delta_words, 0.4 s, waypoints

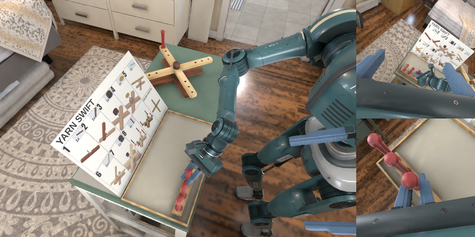R 48 704 283, -48 79 -38, -62 0 79, 14. L 194 315 126, -86 50 13, 3 -21 98, 110. Base. Camera 777, 2 80 60, 100 -2 0

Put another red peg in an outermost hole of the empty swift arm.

R left 43 up 51 away 145 cw 10 close 14 L right 0
